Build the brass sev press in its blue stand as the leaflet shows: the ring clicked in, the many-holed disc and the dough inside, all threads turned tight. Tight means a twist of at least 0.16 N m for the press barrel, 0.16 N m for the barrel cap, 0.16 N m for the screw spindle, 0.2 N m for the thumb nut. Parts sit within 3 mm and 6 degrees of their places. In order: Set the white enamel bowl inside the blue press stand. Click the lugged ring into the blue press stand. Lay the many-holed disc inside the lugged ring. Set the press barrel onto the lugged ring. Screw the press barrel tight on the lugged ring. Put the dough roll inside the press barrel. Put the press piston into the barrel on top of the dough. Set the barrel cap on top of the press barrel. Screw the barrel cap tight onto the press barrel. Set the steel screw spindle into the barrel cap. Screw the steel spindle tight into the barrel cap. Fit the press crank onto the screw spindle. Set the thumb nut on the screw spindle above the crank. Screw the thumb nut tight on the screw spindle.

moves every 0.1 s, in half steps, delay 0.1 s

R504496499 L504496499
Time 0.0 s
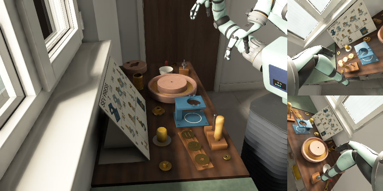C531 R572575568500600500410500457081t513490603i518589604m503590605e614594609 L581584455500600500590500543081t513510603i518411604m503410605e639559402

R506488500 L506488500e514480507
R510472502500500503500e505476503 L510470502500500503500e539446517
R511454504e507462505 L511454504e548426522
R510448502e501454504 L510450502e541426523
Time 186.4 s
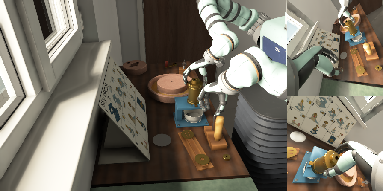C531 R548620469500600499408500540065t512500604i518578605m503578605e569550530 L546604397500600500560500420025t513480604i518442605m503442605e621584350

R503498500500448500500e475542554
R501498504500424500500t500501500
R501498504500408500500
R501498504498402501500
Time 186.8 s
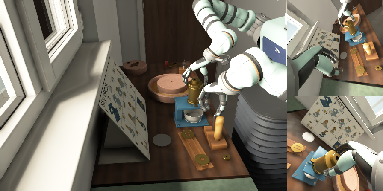C531 R548620468500600500400500505065t513500604i518578605m504578605e565557540 L546605397500600500559500420025t513480604i518442605m503442605e620584350

R503498503498400501500
R503498503500400500500
R501498502499400498500
R500498503497400500500
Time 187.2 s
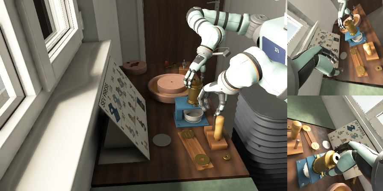C531 R548620469500600501423501436064t513501604i518578605m504578605e563574558 L546604397500600500560500420025t513480604i518442605m503442605e621584350

R500498503497400500500
R500496503497400500500
R501496502499400498500e493550471
R503498500499398498500
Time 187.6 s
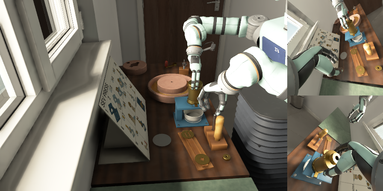C531 R548620469500600500488500401064t513501604i518578605m504578605e564585563 L546604397500600500560500420025t513480604i518442605m503442605e621584350

R503498500499400498500t500503500i500497500m500497500
R503498500500406500500t500505500i500495500m500495500
R503496500500416500500t500505500i500495500m500495500
R503496500500448500500t500504500m500499500
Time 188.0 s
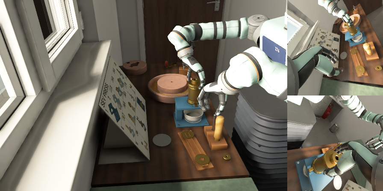C531 R548620469500600499559500419060t513503604i518575605m504575605e561591551 L546605397500600500560500420025t513480604i518442605m503442605e621584350

R504496502500486500500t500515499i500491500m500496499
R504496505501524502500t501525497i500485499m500493499
R503498503501552502500t501525497i500484499m500493499
R503498503500576500500t502522497i499485499m500492499
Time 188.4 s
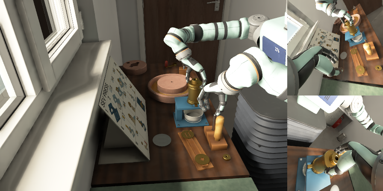C531 R548620469500600499570500429054t512507604i518573605m503573605e561590548 L545605397500600500559500420025t513480604i518442605m503442605e621584350

R503498503499594498500t503518498i499488499m500494499
R504498502499600498500t503514499i499490500m500495500
R504498502500600500500t503510500i499493500m500496500
R503498500500600500500t502508500i499494500m500497500
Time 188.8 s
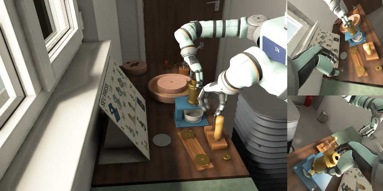C531 R548620469500600500513500401054t512507604i518573605m503572605e563588560 L546604397500600500560500420025t513480604i518442605m503442605e621584350

R503498500499602498500t502507500i500495500e504448507
R504498502499600498500m500498500
R504498502500600500500t502510500i500494500m500497500
R503498500500602500500t502511500i500493500
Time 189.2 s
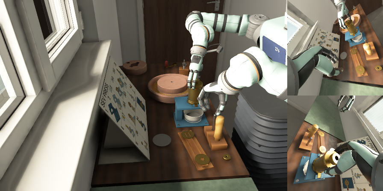C531 R548620469501600500441500419055t512506604i518573605m503572605e564577562 L546604397500600500559500420025t513480604i518442605m503442605e621584350

R503496500498602501500i499492500m500496500
R503496500501600502500
R502498499501600502500t503512500
R502498499501596502500
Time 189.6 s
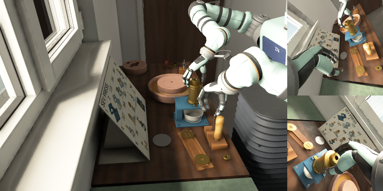C531 R548620469501600499402501482054t512506605i517573605m503573605e564561547 L546604397500600500559500420025t513480604i518442605m503442605e621584350

R503496500501586502500t502510500i500494500
R501496502501554502500t501503500i500498500m500499500
Rt500499500i500501500m500501500
Rt500498500i500501500m500501500
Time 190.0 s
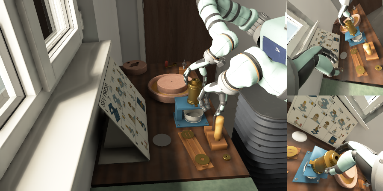C531 R548620469500600499408500539055t512506605i517574605m503573605e570549530 L546605397500600500559500420025t513480604i518442605m503442605e620584350

Rt501498500i500502500m500502500
Rt501498500i500503500m500503500
Rt501497500m500503500
Rm500503500
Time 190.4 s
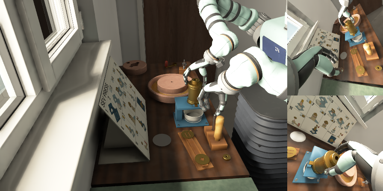C531 R548620469500600499408500540060t512503605i517576605m503575605e570549529 L546604397500600500559500420025t513480604i518442605m503442605e621584350

Rm501502500
hold
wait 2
R504498502500474500500
R504498502500446500500e474544555
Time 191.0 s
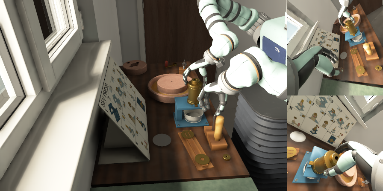C531 R548620469500600499408500540064t512501605i517577605m503578605e570549529 L546604397500600500559500420025t513480604i518442605m503442605e621584350

R503498503500422500500
R501498504499408498500
R501496504497402500500i501500500
R503498503498400501500
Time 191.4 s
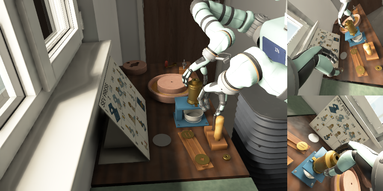C531 R548620468501600500401501487064t512501605i517577605m504578605e564561545 L546604397500600500559500420025t513480604i518442605m503442605e620584350

R501498502498400501500
R501498502498400501500
R500498503498400501500
R500498503499398498500
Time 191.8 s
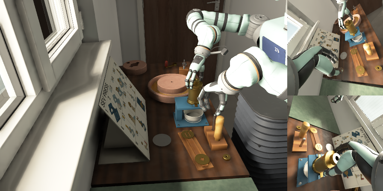C531 R548620469500600501437500423064t512501605i518577605m504578605e564577561 L546604397500600500560500420025t513480604i518442605m503442605e621584350

R501496502499398498500
R501496502499400498500
R501496502499402498500
R503496500499400498500t500502500i500497500m500497500
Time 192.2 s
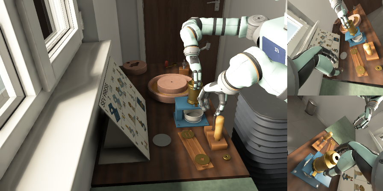C531 R548620469500600501508501400064t512501605i518577605m504578605e563587561 L546604397500600500560500420025t513480604i518442605m503442605e621584350

R503498500499404498500t500504500i500495500m500495500
R503498500500416500500i500495500m500495500
R503496500500448500500t500504500i500499500m500496500
R501496502500486500500t500503500i500497500m500499500
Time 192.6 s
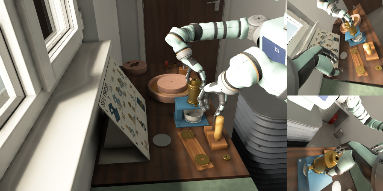C531 R548620469500600499571499429058t512504605i518574605m503574605e561590548 L546605397500600500559500420025t513480604i518442605m503442605e621584350

R503496503500524500500t501515499i499489500m500496499
R504498505501554502500t501526497i499482499m500493499
R503498503500576500500t502526497i499482499m500492499
R503496503500592500500t503523497m500491499
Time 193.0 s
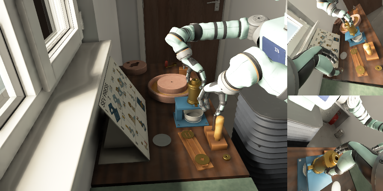C531 R548620469500600500561500421054t511506604i518573605m503572605e561590551 L546604397500600500559500420025t513480604i518442605m503442605e621584350

R503498503500600500500t503519498i499486499m500492499
R504498502499600498500t503515499i499487499m500494499e512468545
R504498502497600500500t502513499i500489499
R504498502497600500500t502512499i500490499m501495499
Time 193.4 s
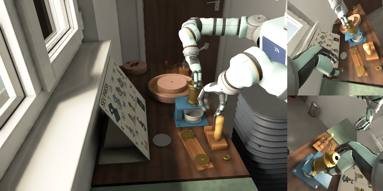C531 R548620469500600501494501400053t512506605i518572605m503572605e564585563 L546604397500600500560500420025t513480604i518442605m503442605e621584350

R504496502499602498500t502511500i500491500m501496500
R503496500500602500500t503510500i499492500m500497500
R504496499500602500500t503508500i499493500
R504496499500600500500
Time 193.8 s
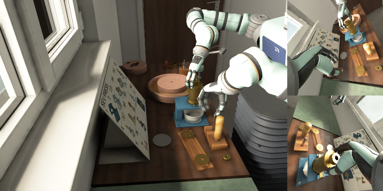C531 R548621469501600500427501432054t512506605i518572605m503572605e564572560 L545605397500600500560500420025t513480604i518442605m503442605e621584350

R503498500501600502500t503511500i500492500
R503498500501600502500
R504496499501596502500m501496500
R503496500501586502500t502509500i500494500m500497500
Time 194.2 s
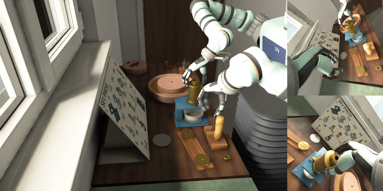C531 R548621469501600499400501500054t512506605i518572605m503572605e566556541 L546604397500600500559500420025t513480604i518442605m503442605e621584350

R503496500501554502500t501503500i500498500m500499500
Rt500499500i500501500m499500500
Rt500498500m500501500
Rt501498500i500501500m500502500
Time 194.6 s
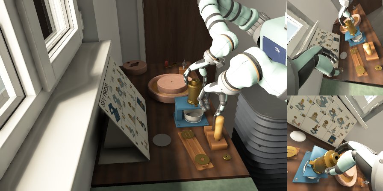C531 R548621469500600500408500540056t511505605i518574605m503573606e570548529 L546605397500600500559500420025t513480604i518442605m503442605e620584350

Rt501497500i500502500m500502500
Rt501497500i500503500m500503500
hold
Rm501502500
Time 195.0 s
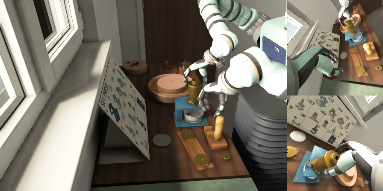C531 R548620468500600500408500540061t512502605i518576605m503575606e570548529 L546604397500600500559500420025t513480604i518442605m503442605e621584350

hold
R503498503500496500500
R501498502500474500500e482526531
R501496502498448501500
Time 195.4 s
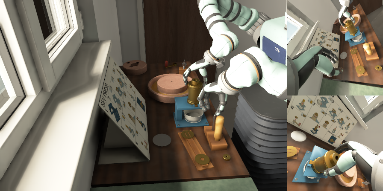C531 R548621468500600500407500536064t512501605i518577605m503577606e570548529 L546604397500600500559500420025t513480604i518442605m503442605e621584350

R501498504498426501500
R501498504500408500500t501500500
R503498503500402500500
R503498503497400500500
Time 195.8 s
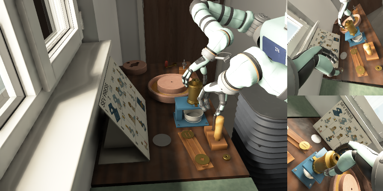C531 R548621469500600500402500478064t512501605i518577605m504577606e565560545 L546604397500600500559500420025t513480604i518442605m503442605e620584350

R503498503497400500500
R501498504498400501500
R501498502500400500500
R501496502499400498500
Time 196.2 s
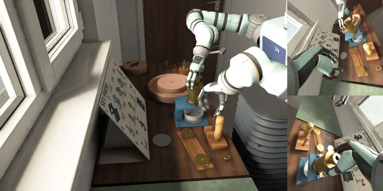C531 R548621469500600501444500417064t513501605i518577605m504577606e564575562 L546604397500600500560500420025t513480604i518442605m503442605e621584350

R501498502497400500500
R500498500497398500500
R500496500499400498500
R501496502499400498500t500502500i500497500m500497500
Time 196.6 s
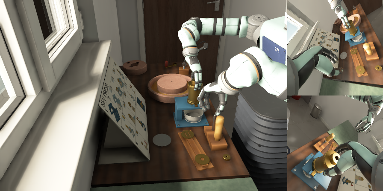C531 R548621469499600500517500401064t513501605i518577605m504577606e563586562 L546604397500600500560500420025t513480604i518442605m503442605e621584350

R504498502500404500500t500505500i500495500m500495500
R503498500500416500500i500495500
R503496500500448500500t500501500i500499500m500500499
R504496502500486500500t500509500i500494500m500498499
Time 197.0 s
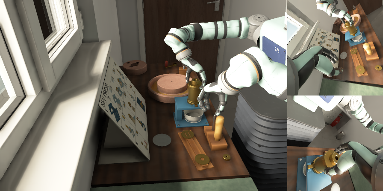C531 R548621469500600499574499432057t513505605i518574605m503573606e561589548 L546605397500600500559500420025t513480604i518442605m503442605e621584350

R504496505503524500500t501520499i499487500m500494499
R503498503503552500500t501529496i499482499m500491499
R503498503500576500500t502525497i499483499
R503496503500594500500m500491499
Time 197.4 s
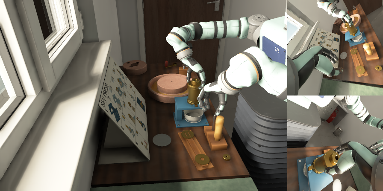C531 R548621469500600500555500417053t512507605i518573606m503572605e561589551 L546604398500600500559500420025t513480604i518442605m503442605e621584350

R503498503500600500500t502521497i500485498m500492499
R503498500498600501500t502519498i500487499m500493500e511468543
R503496500498600501500t502517498i499488499
R504498502499600498500t502515499i499490500m501495500
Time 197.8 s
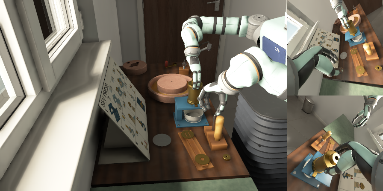C531 R548621469500600500484500401053t512506605i518572605m503572605e564584563 L546604397500600500560500420025t513480604i518442605m503442605e621584350

R504498502499600498500t502513499i499491500m501496500
R503496500500600500500t502512500i500492500
R503498500500602500500t503511500
R503498500500602500500
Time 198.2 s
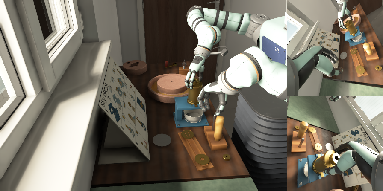C531 R548621469501600500421500439054t512506605i518573605m504572605e564571560 L546604397500600500559500420025t513480604i518442605m503442605e621584350

R503498500501600502500t503515499i499490499m500495499
R503496500501600502500t503518498i499488499m500494499
R503496500501596502500t503519498
R503496500501586502500t502514499i500491500m500496500
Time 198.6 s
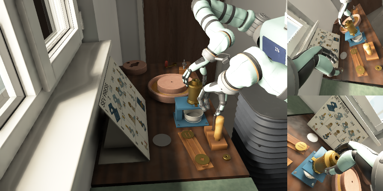C531 R548621469500600499400501509054t512506605i518572605m503572605e566556541 L546605397500600500559500420025t513480604i518442605m503442605e621584350

R503496500501552502500t501504500i500497500m500498500
R503496500500520500500t500499500i500501500m500501500
Rt501498500i500501500
Rt501498500i500501500m500501500
